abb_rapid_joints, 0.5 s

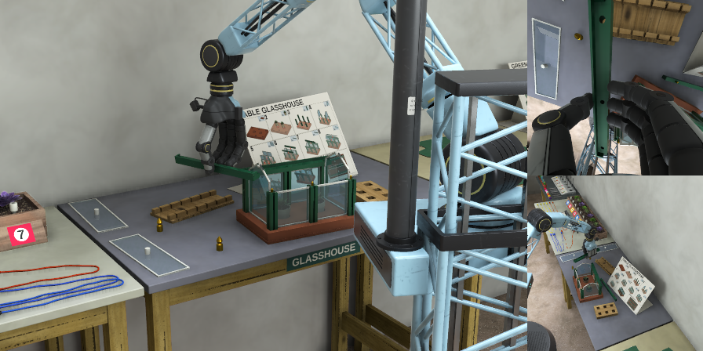R joints -37 35 6 92 -1 55 90, 586 481 183, -4 3 -100, 67 -74 -5, 18, tips 0 -45 177, 30 -3 167, 0 -3 167, -30 -3 167. Torso joints 471. Base. Camera -1418 648 792, 94 -13 -31, -14 -99 -1
MoveAbsJ [-37.1,34.7,6.0,91.6,-1.0,54.6,90.2], vmax, fine, tool0;
g_MoveTo 18.4;
Set_thumb [0.0,-45.1,176.6];
Set_index [30.3,-3.3,167.4];
Set_middle [0.0,-3.4,167.3];
Set_ring [-30.3,-3.3,167.1];
Set_torso [470.7];
Set_base [0.0,0.0,0.0];

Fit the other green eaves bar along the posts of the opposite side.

MoveAbsJ [-29.8,29.0,11.5,97.8,-2.4,57.9,67.3], vmax, fine, tool0;
g_MoveTo 3.6;
Set_thumb [0.0,-34.4,175.3];
Set_index [30.3,-7.6,165.1];
Set_middle [0.0,-7.6,164.8];
Set_ring [-30.3,-7.5,164.7];
